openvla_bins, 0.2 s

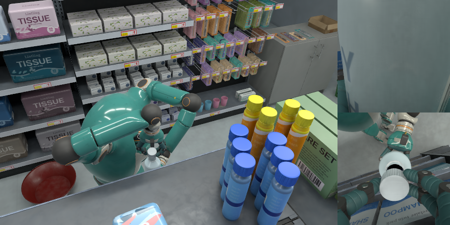R -68 159 1122, -4 65 76, 100 -4 9, 28, tips 0 -23 145, 12 20 146, -12 22 146. L -80 348 1231, -22 60 -77, -97 -17 14, 12, tips 0 18 142, 12 -11 143, -12 -12 143. Camera 2078, 1 -77 -64

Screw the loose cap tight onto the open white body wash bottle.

128 130 132 130 128 130 27 128 128 128 128 128 128 128 128 128 128 128 128 128 128 128 0 128 128 128 128 128 128 128 128 128
